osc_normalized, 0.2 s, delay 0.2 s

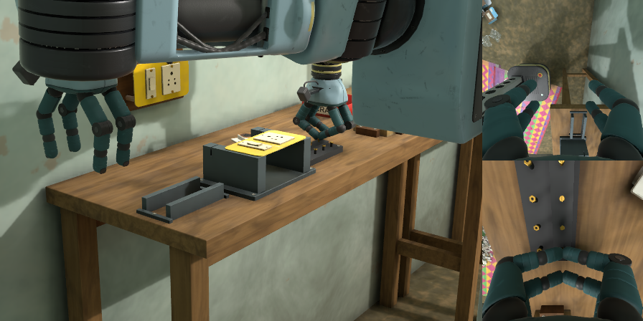R 441 -338 14, 0 0 -100, 100 0 0, 0, tips 19 -6 109, 19 7 109, -19 6 108, -19 -6 108. L 380 329 164, 0 0 -100, 100 0 0, 75, tips 19 46 131, 19 -45 131, -19 -45 131, -19 45 131. Base. Camera -311 898 434, 59 -75 -31, -79 -62 0

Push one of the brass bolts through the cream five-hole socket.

[-0.001, 0.009, 0.106, 0.000, 0.000, 0.000, 1.00, 0.000, 0.000, 0.000, 0.000, -0.006, -0.006, 0.000, 0.000, 0.000, 0.000, 0.000, 0.000, 0.000, 0.000, 0.000, 0.000, 0.000, 0.000, -0.34, 0.000, 0.000, 0.000, 0.000, 0.000, 0.000, 0.000, 0.000, 0.000, 0.000, 0.000, 0.000, 0.000, 0.000, 0.000]
